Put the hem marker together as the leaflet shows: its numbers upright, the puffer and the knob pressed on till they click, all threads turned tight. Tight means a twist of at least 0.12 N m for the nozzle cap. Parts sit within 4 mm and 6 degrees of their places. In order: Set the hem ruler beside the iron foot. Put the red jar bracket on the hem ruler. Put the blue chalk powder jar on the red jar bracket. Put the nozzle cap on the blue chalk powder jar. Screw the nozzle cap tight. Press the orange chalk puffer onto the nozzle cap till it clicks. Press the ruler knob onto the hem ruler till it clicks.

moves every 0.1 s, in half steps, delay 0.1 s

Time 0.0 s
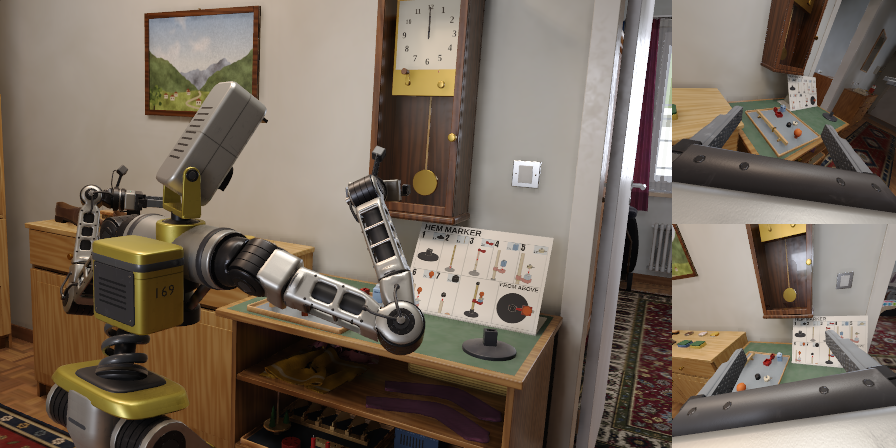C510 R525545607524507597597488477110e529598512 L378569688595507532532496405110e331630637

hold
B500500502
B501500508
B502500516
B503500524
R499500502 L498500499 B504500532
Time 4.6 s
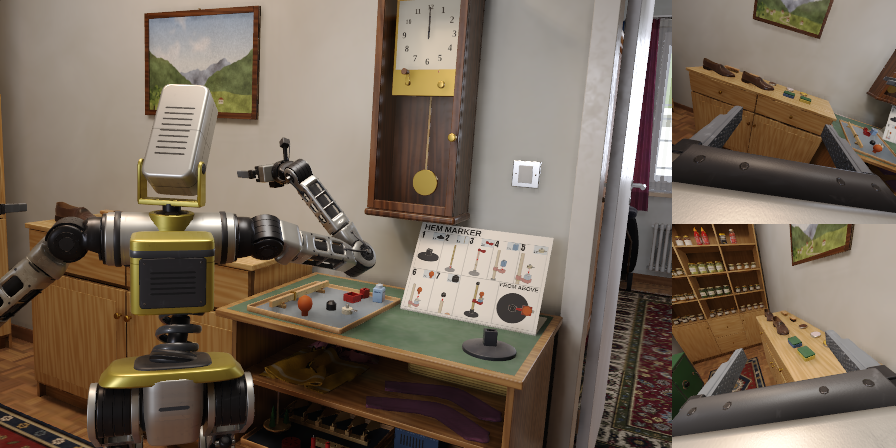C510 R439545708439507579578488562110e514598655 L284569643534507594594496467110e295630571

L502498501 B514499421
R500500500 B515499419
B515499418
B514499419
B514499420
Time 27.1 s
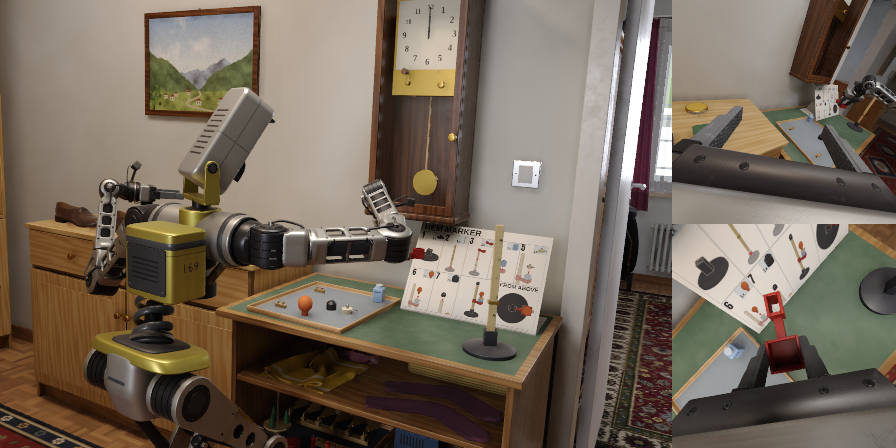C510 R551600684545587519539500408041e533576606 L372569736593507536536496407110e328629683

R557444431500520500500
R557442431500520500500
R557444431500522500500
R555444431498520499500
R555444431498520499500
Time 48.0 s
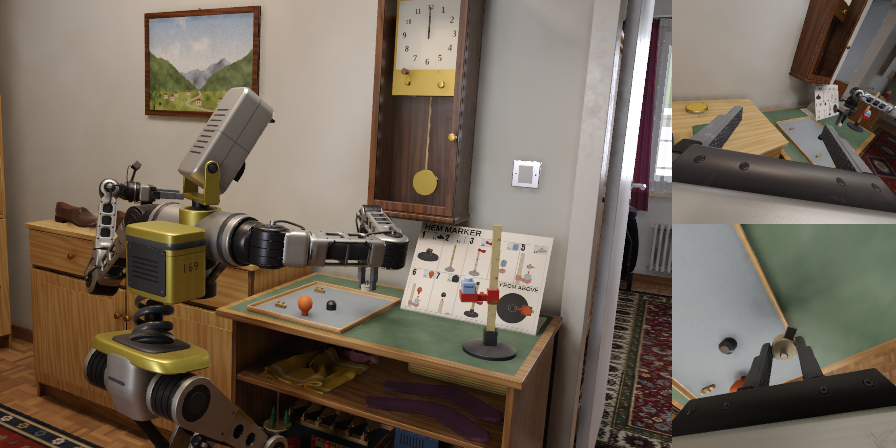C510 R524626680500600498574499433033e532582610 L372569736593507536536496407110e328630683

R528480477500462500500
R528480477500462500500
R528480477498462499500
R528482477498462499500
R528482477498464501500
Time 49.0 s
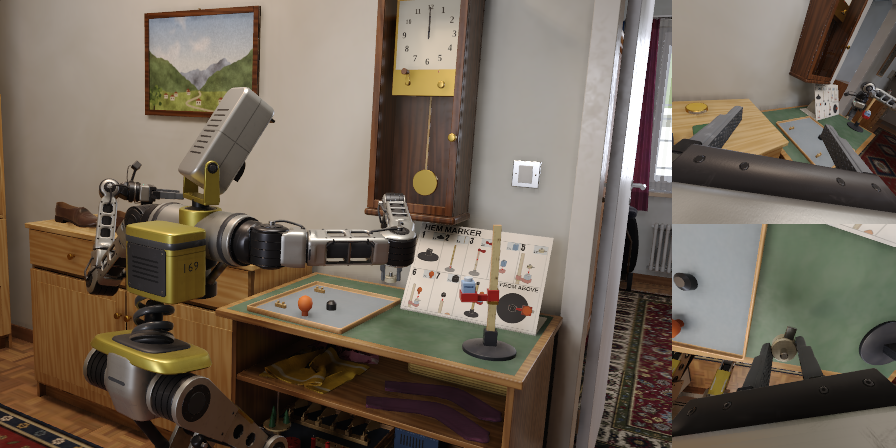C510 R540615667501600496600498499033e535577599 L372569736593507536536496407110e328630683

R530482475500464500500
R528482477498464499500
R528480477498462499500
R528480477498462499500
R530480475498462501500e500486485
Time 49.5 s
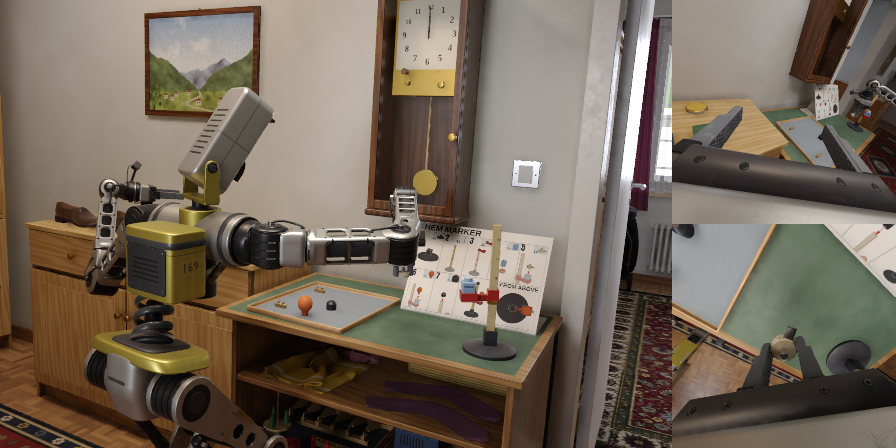C510 R548610660503600496594499534033e535575594 L372569736593507536536496407110e328630683

R529480477498462501500e499478481
R528480477500462500500e500480479
R528482477500462500500e499486481
R528482477498464499500
R528480477498464499500
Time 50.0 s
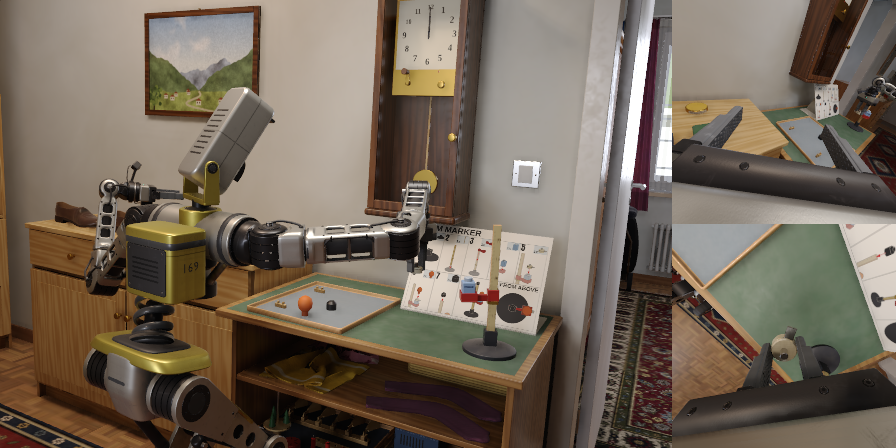C510 R556605654503600496576500565033e535571589 L372569736593507536536496407110e328630683

R529480477500462500500
R529480477500462500500
R528480477498462499500
R528480477498462499500
R528482477498462499500
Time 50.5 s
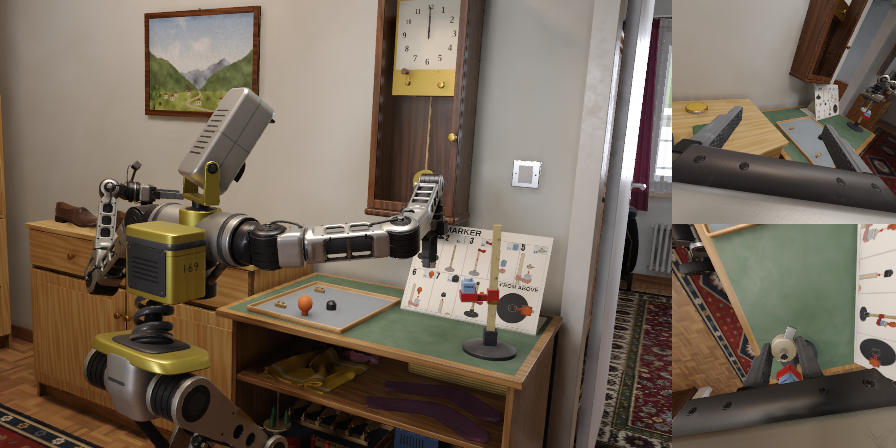C510 R564599647505600497548500588033e535569586 L372569736593507536536496407110e327630684

R528482477498464499500
R528480477498464501500e497480495
R529480477498462501500e495478490
R529480477500462500500
R528482477500462500500
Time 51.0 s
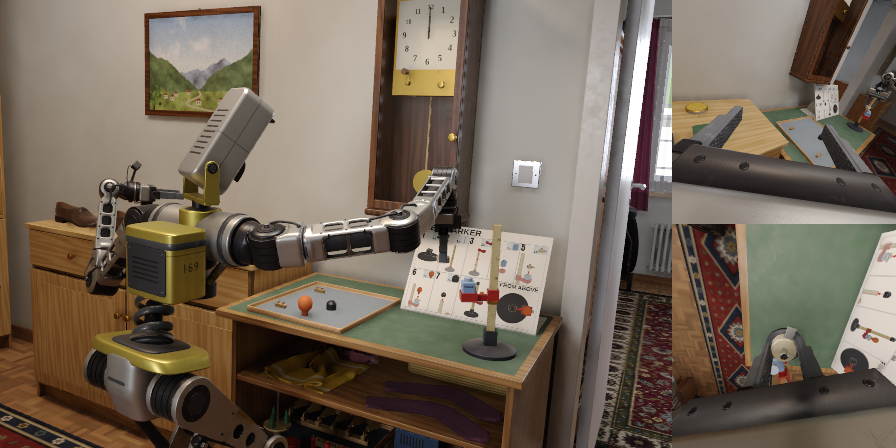C510 R572594641505600498514502599033e535565584 L372569736593507536536496407110e327630684

R528480477498462499500
R528480477498462499500
R529482477498462499500
R529480477498462499500
R527480479498464499500
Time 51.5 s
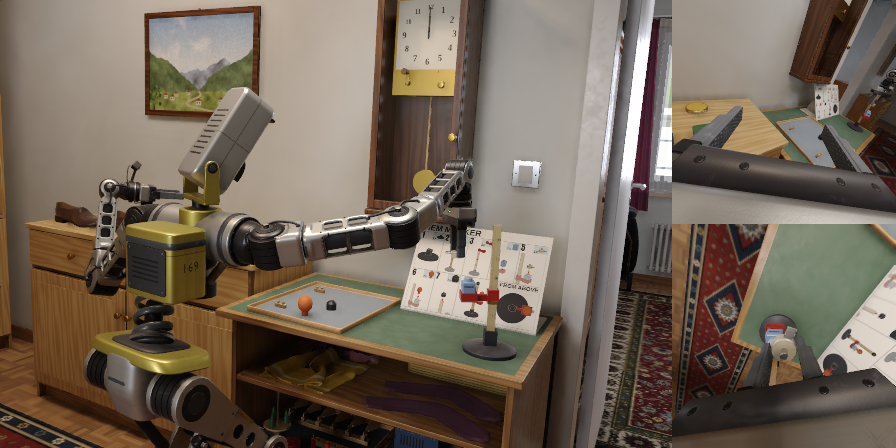C510 R579588634505600499478503598033e534563584 L372569736593507536536496407110e328630684

R525482478498464499500
R523484479500468500500
R516490488500480500500
R507494496500490500500
R502498499
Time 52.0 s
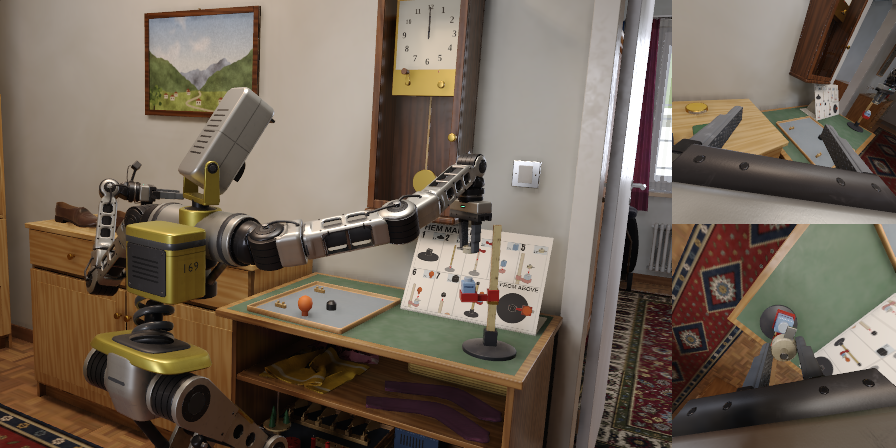C510 R585584630505600500453503588033e534560586 L372569736593507536536496407110e328630684

hold
hold
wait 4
R500526500
R501554498
R503564497
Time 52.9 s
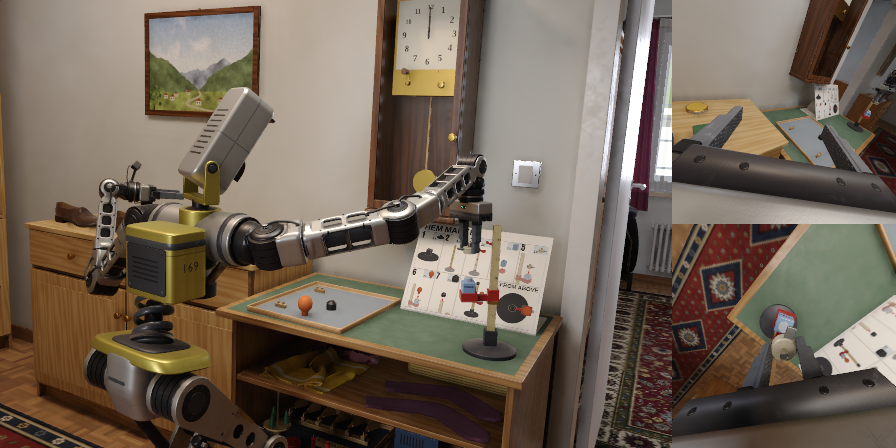C510 R585586629506600500452503588033e534561585 L372569736593507536536496407110e328630684

R502558499
R500542500
R500528500
R500518500
R502514501
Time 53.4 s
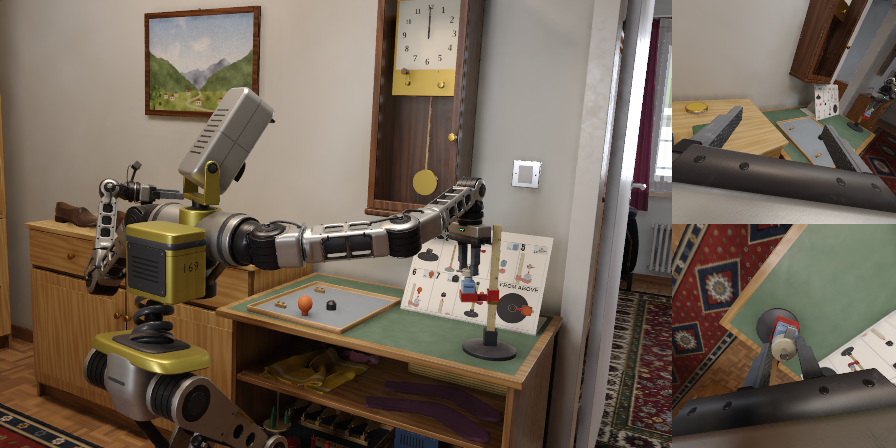C510 R586600629505600500452503588033e535568580 L372569736593507536536496407110e328630684

R502510501
hold
hold
R501504498500514494500
R501504498501534488500
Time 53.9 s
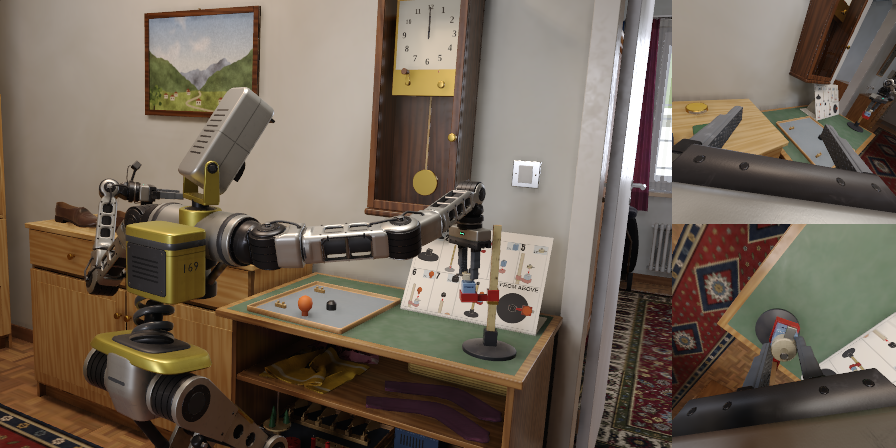C510 R586602629506600500452503588033e535568580 L372569736593507536536496407110e328630684

R501504496505566491500
R502504499509592496500
R502502499511602499500
R502502499511606499500
R502502499511606497500
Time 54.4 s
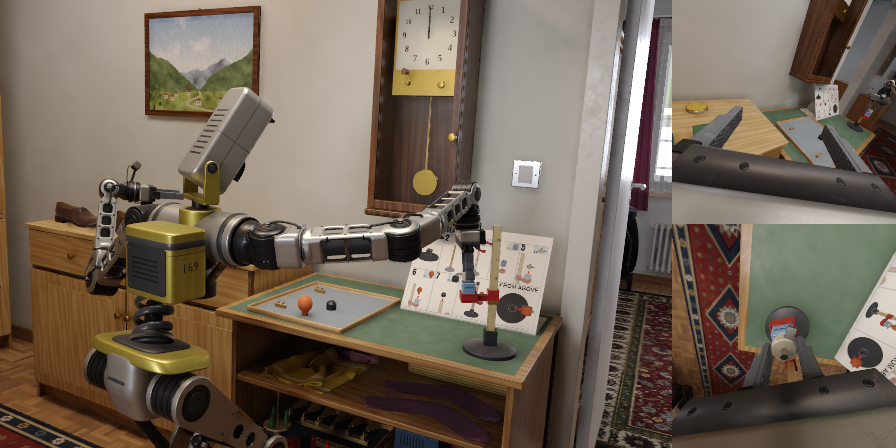C510 R586602629510599499516499599033e535569578 L372569736593507536536496407110e328630683

R502502501511604497500e501496498
R502502501511604499500
R502502501511604497500
R502502501511604497500
R502502499511604497500
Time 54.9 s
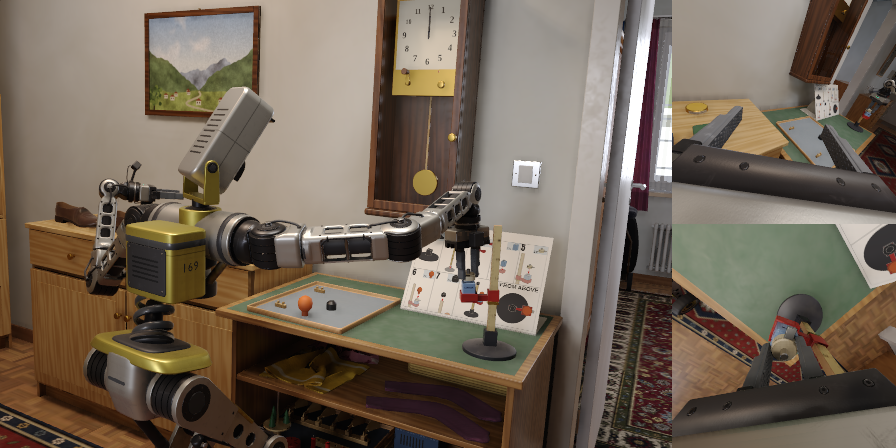C510 R586602629510599499591491540033e535569578 L372569736593507536536496407110e328629683

R502502501511604497500
R502502501511606497500
R502502501511606497500
R502502499511596497500
R502502499507560498500
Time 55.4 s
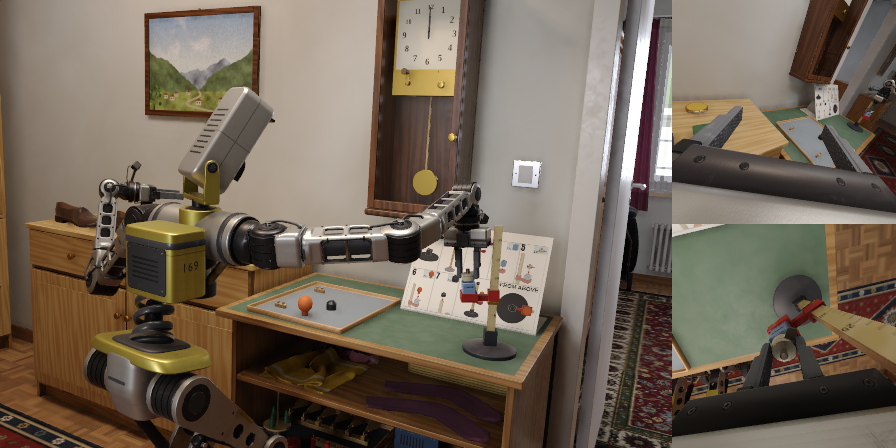C510 R586602629510599499582491444033e535570578 L372569736593507536536496407110e328629683

hold
hold
R502502501499500498500
hold
hold
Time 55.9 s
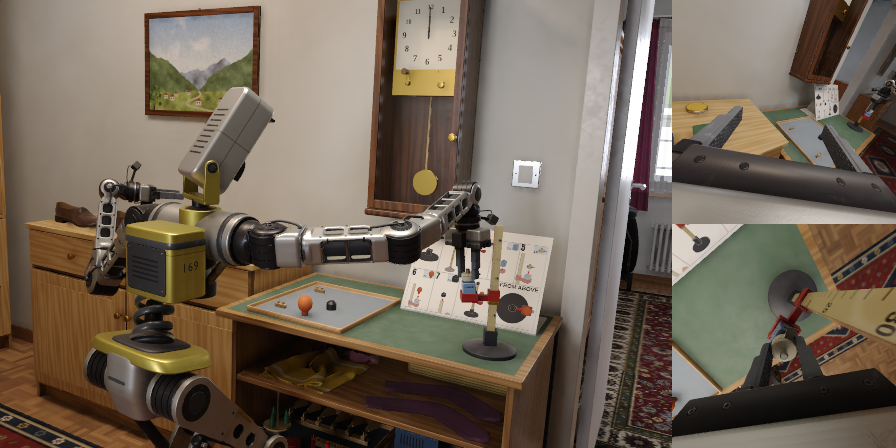C510 R586602629510599499565493424033e535571578 L372569736593507536536496407110e328629683

R502502499501500498540
R502502499501500498540
R500502500500498500528
hold
R500500500498492499500
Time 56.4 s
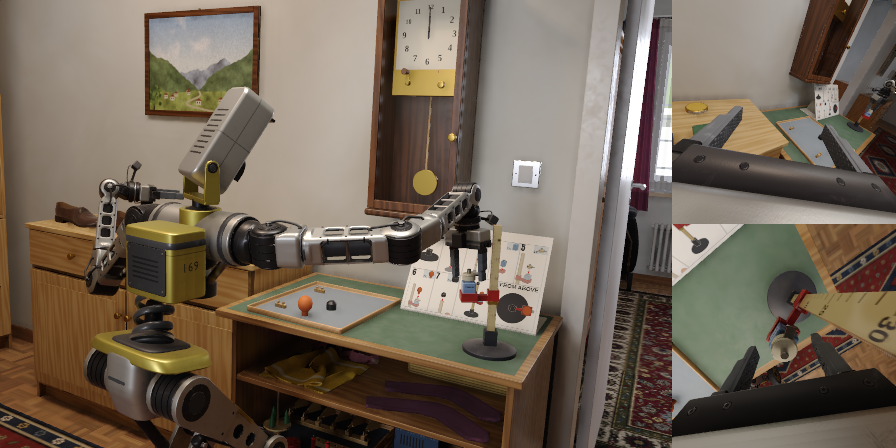C510 R586602629511599499564492424076e535571578 L372569736593507536536496407110e328629683

R500500500496460501500e500492500
R500498500492424500500
R500498500490408499500
R500500500489404501500
R500500500489404501500
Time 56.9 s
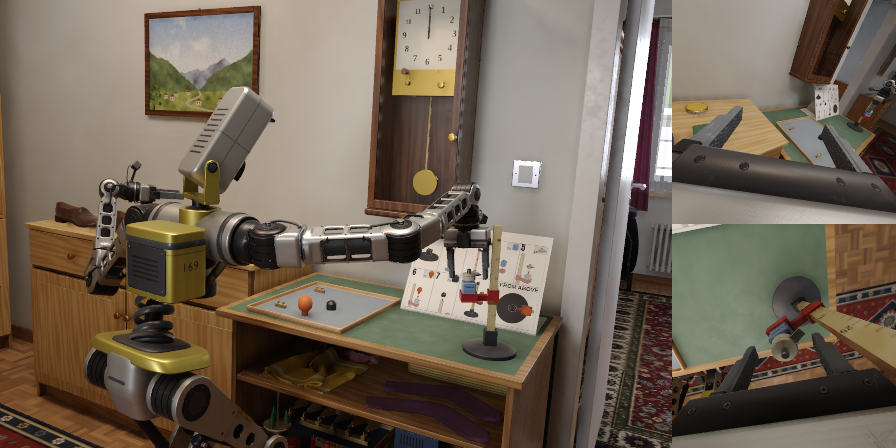C510 R586602629511599499592489463076e535570577 L372569736593507536536496407110e328629683

R500500500489404501500
R500500500489404501500
R500502500489404501500
R500500500489404501500
R500500500489404501500
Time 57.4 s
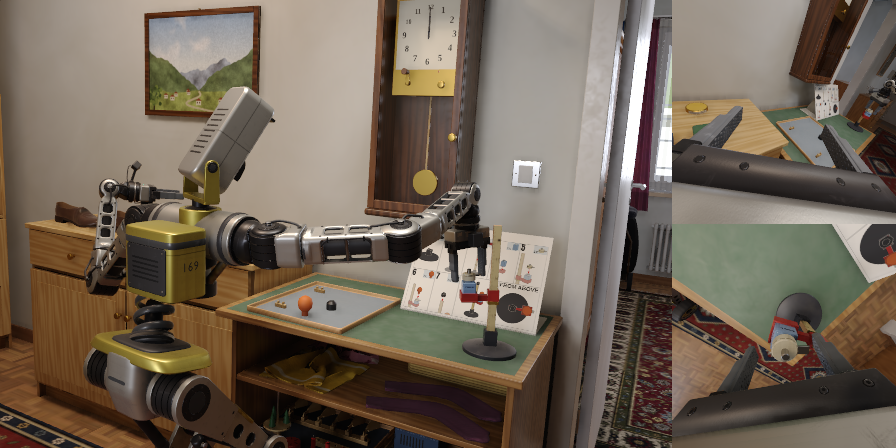C510 R586602629511599499585491552076e535570577 L372569736593507536536496407110e328629683

R500500500489404501500
R500500500489404501500
R500500500489404501500
R500500500489404501500e500492500
R500500500489404501500
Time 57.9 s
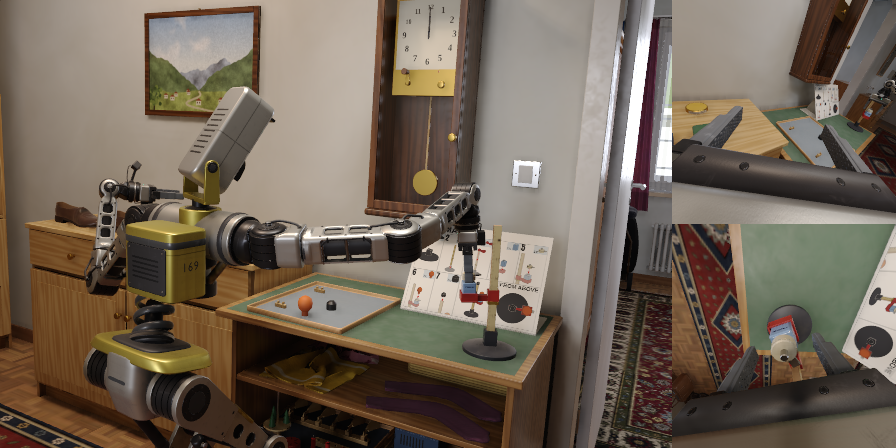C510 R586602629511599499511500599076e535570577 L372569736593507536536496407110e328629683

R500500500489412501500
R500500500494446500500
hold
R500500500500498500500
hold
